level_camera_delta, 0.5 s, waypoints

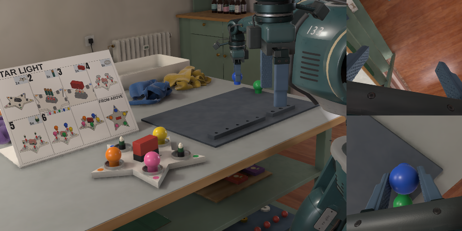R 241 490 1908, 0 100 0, 2 0 100, 42. L 165 233 808, 0 100 0, 0 0 -100, 110. Base. Camera 562, -2 32 95, 100 5 0

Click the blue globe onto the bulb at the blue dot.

R445453422500500500490 L500500500 B500500500
